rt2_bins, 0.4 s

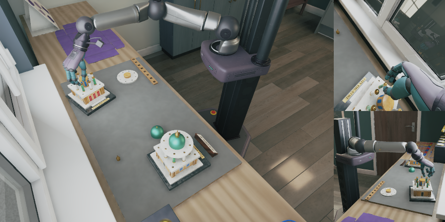R 766 26 155, 1 3 -100, 76 65 3, 17, tips 15 31 125, 24 63 126, 7 63 125, -10 39 64, -22 39 59. Base. Camera 603 901 798, -18 -66 -73, -96 27 -1

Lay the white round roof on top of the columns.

0 128 128 129 128 128 128 211 128 128 128 128 128 128 128 128 128 128 128 130 128 128 128 128 128 128
